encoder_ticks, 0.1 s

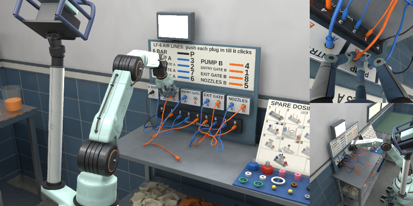R joints -26 30 66 -12 44 -76, 650 282 1082, 52 15 -84, -29 96 -1, 4, tips 0 -21 144, 3 1 146, -6 0 147. Torso joints 230. Base. Camera -728 -995 1677, 67 67 -32, 70 -71 -3
1758,2387,2796,1909,2547,1180,4,0,-21,144,3,1,146,-6,0,147,230,0,0,2048

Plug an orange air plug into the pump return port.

1760,2399,2778,1914,2549,1173,41,0,6,128,-34,-20,105,35,-20,103,230,0,0,2048
